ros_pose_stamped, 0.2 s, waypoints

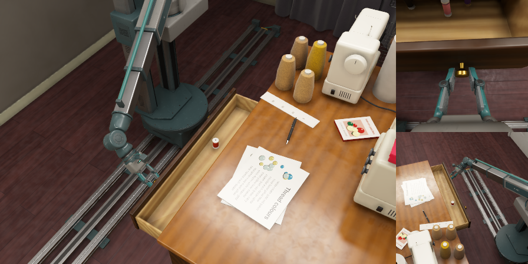R 478 -722 669, 71 1 -70, 0 -100 -1, 29. Camera 1084 -1236 1836, -39 53 -75, 84 54 -5
pose: {position: {x: 0.4779, y: -0.7221, z: 0.6694}, orientation: {x: -0.923, y: 0.000, z: -0.384, w: 0.003}}
gripper: {position: 0.0289}

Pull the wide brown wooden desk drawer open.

pose: {position: {x: 0.4126, y: -0.7232, z: 0.6694}, orientation: {x: -0.924, y: 0.002, z: -0.382, w: 0.002}}
gripper: {position: 0.0104}
